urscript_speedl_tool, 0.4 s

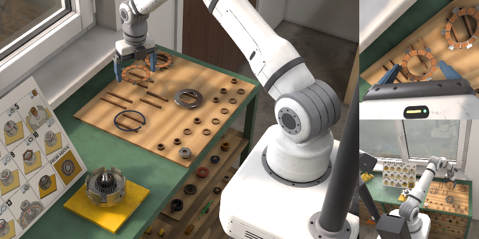R -112 1133 1501, -1 100 0, 88 1 48, 107. Base. Camera 1192, 1 66 75, 100 -2 0

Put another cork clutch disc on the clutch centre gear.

speedl(in_tool([-0.192, -0.133, -0.048, 0.00, 0.00, 0.00]), a=5)
rq_move(21)
set_base([0.000, 0.000, 0.000])
